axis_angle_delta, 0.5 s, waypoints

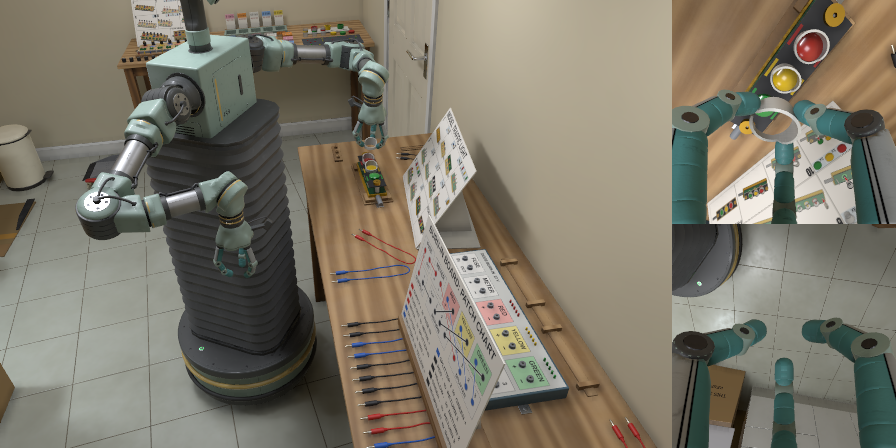R 303 -384 107, -2 -2 -100, 29 -96 1, 35, tips 0 -25 147, 22 13 147, -22 13 147. L 441 276 175, -8 12 -99, -15 98 13, 36, tips 0 18 146, 27 -15 146, -25 -14 146. Base. Camera 974 -1276 1016, -33 74 -58, 93 37 -4

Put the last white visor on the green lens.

right position: 0.0 0.0 0.0; rotation: 0.99 0.10 0.13 0.1; gripper: 3.5; index: 0.0 0.0 0.0; middle: 0.0 0.0 0.0
left position: 1.4 -2.9 1.5; rotation: 0.16 -0.11 0.98 21.4; gripper: 2.1; thumb: 0.0 -0.5 -0.1; index: -0.8 0.5 -0.3; middle: 0.8 0.3 -0.3
base: 0.0 0.0 0.0
